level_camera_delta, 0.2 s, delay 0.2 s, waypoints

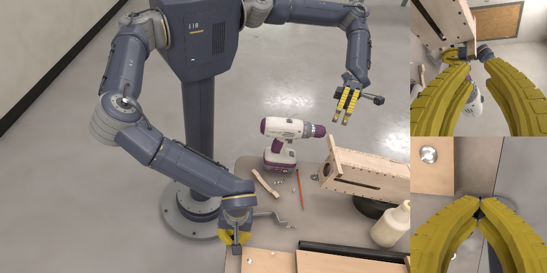R 77 846 413, 0 100 1, -99 0 15, 0. L 434 613 709, -50 2 -87, -1 -100 -2, 17. Camera 852, -1 70 71, 100 1 0

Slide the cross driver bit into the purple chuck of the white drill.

R496502498499509501501 L499499500500498500499
